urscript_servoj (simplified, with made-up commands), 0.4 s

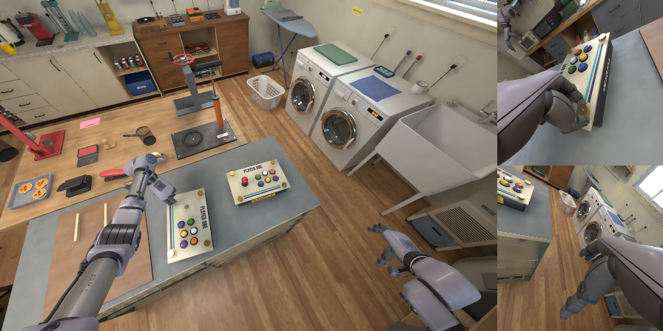R joints -30 65 126 28 -50 44, 398 -420 194, 0 0 -100, 100 0 0, 96, tips 15 -12 123, 26 105 124, 5 106 125, -16 106 122, -40 102 103. L joints 32 29 51 53 -111 -127, 442 457 73, 0 0 -100, 40 91 0, 17, tips 14 -30 124, 22 -63 126, 5 -60 125, -12 -43 55, -28 -40 51. Torso joints 775. Base. Head 11 57. Camera 228 14 855, 53 11 -84, 20 -98 0
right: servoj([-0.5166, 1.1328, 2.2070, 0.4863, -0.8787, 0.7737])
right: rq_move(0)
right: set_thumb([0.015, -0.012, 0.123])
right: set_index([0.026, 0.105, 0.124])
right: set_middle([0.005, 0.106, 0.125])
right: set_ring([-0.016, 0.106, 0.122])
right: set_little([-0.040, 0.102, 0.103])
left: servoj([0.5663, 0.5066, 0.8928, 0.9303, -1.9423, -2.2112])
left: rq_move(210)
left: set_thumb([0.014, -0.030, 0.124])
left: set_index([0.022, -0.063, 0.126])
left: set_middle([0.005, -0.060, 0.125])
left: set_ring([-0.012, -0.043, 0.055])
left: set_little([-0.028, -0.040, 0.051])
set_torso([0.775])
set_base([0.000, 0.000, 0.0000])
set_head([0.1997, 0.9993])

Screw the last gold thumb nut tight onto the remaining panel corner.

right: servoj([-0.5160, 1.1312, 2.2069, 0.4866, -0.8795, 0.7722])
left: servoj([0.5436, 0.5223, 0.9272, 0.9702, -1.9255, -2.1509])
left: rq_move(204)
left: set_thumb([0.014, -0.029, 0.124])
left: set_index([0.022, -0.064, 0.126])
left: set_middle([0.005, -0.062, 0.125])
set_base([0.000, 0.000, 0.0002])
set_head([0.1974, 0.9998])
